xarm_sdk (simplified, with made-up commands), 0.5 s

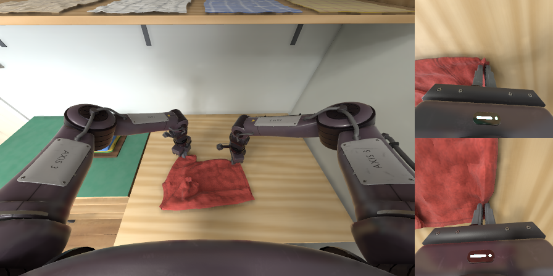R 525 -144 814, 1 0 -100, 99 13 1, 5. L 567 131 815, 0 -1 -100, 89 -46 1, 5. Base. Head 0 50. Camera 133 0 1488, 64 0 -77, 0 -100 0
right.set_servo_cartesian([525.1, -144.2, 814.4, 179.5, 0.0, 97.3])
right.set_gripper_position(42)
left.set_servo_cartesian([566.9, 130.9, 814.6, 179.6, 0.3, 62.4])
left.set_gripper_position(39)
base.move(0.0, 0.0, 0.0)
head.move(0.0, 49.9)

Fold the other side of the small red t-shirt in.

right.set_servo_cartesian([522.1, -145.3, 814.4, 178.5, 0.0, 97.3])
right.set_gripper_position(56)
left.set_servo_cartesian([561.1, 131.7, 824.5, 178.6, -0.6, 65.6])
left.set_gripper_position(49)
